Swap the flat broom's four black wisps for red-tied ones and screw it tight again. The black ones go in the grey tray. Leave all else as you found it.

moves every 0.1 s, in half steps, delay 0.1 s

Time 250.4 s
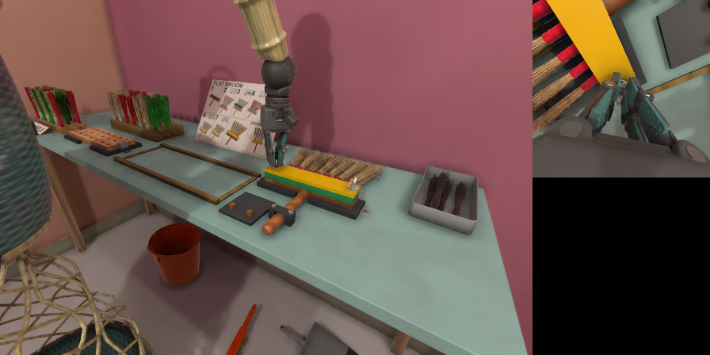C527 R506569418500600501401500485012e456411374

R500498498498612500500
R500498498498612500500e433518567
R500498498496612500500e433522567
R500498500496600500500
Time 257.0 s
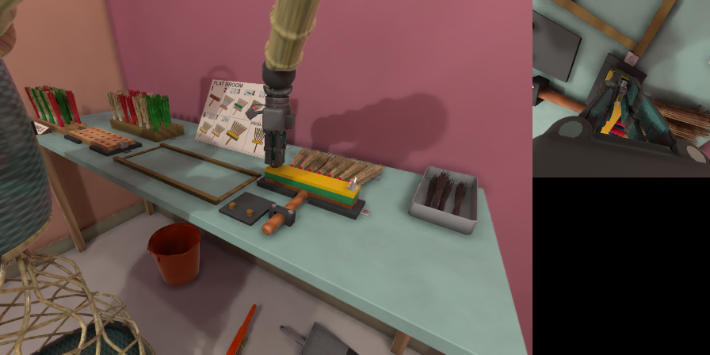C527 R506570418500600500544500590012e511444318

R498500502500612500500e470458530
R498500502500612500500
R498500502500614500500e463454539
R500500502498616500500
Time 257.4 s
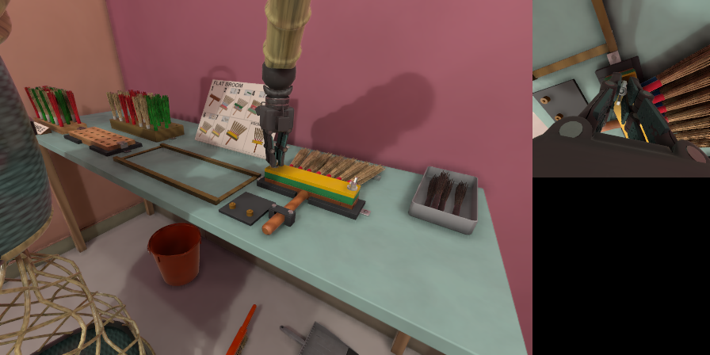C527 R506570418500600501596500528012e504435325

R500500502498616500500e453452551
R500500502498618500500
R500500502498618498500e441452561
R500500502498618498500
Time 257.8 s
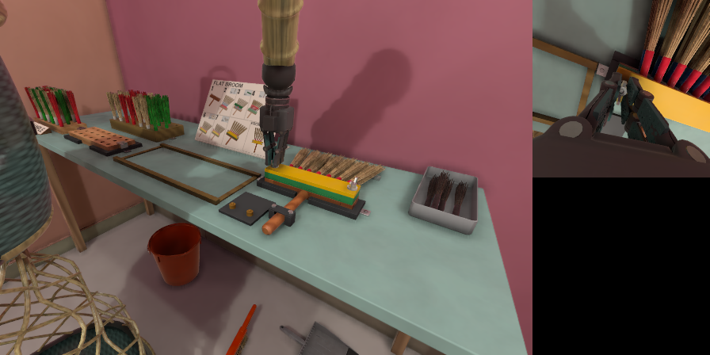C527 R506570418500600501583501444012e495425335

R500500502498618500500
R500500502498618498500e433462569
R500500500498618498500
R500498500500618498500
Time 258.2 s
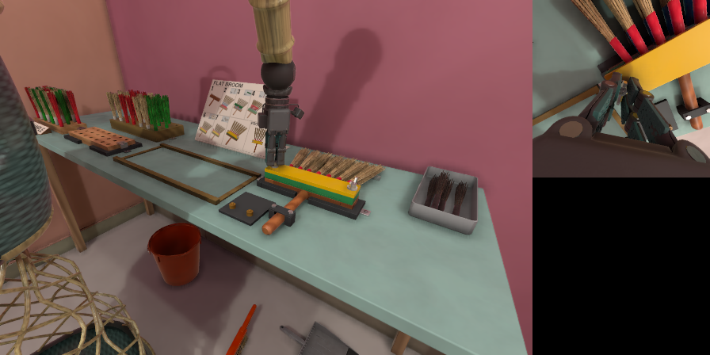C527 R506570418500600501510501401012e482417348

R500498500498616498500
R500498500498616500500e435484567
R500498500498618500500
R500498500498618498500e435494563
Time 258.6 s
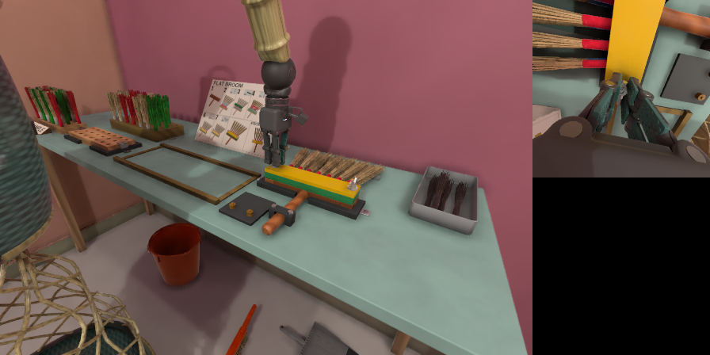C527 R506570418500600501430501429012e468412362

R500498500498616498500
R500498500498616500500
R500498500498596500500
R500498500498562498500
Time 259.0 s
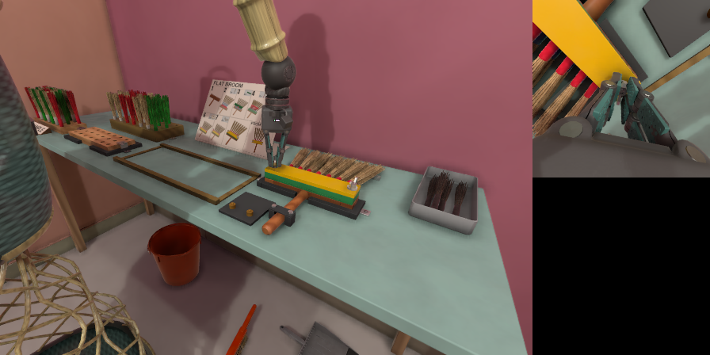C527 R506570418500600501400500506012e456412375

R500498500498540498500
R500498500498532500500
R500498500498532500500e482502518
R500498500498534498500
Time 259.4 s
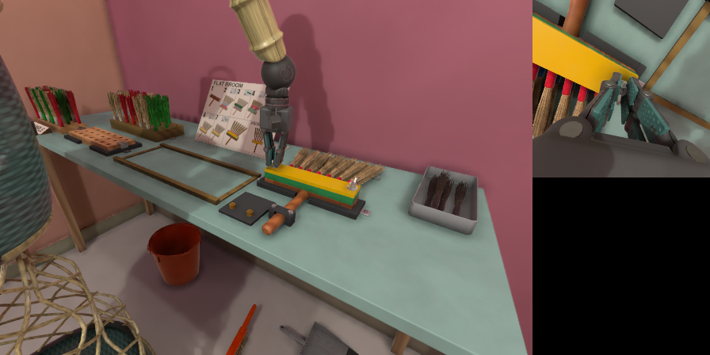C527 R506570418500600501407500537012e449412381

R500498500500534498500
R500498500500532500500
R500498500500528500500
R500498500500520500500
